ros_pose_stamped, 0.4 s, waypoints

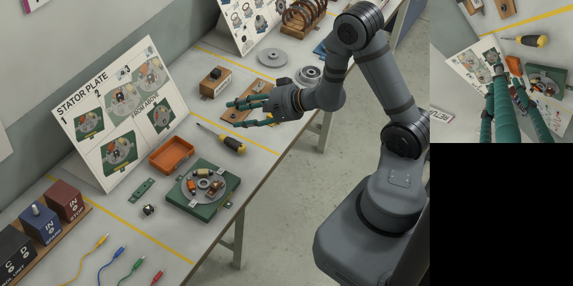R 580 -70 174, 80 28 -53, -43 -34 -83, 57. Base. Camera -126 826 1274, 45 -51 -73, -74 -67 1
pose: {position: {x: 0.5805, y: -0.0699, z: 0.1744}, orientation: {x: -0.756, y: 0.439, z: -0.316, w: 0.369}}
gripper: {position: 0.0567}
base: {forward: 0.0000, left: 0.0000, turn_left: 0.000}

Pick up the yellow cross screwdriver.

pose: {position: {x: 0.5828, y: -0.0735, z: 0.0889}, orientation: {x: -0.585, y: 0.535, z: -0.434, w: 0.428}}
base: {forward: 0.0000, left: -0.0001, turn_left: 0.000}
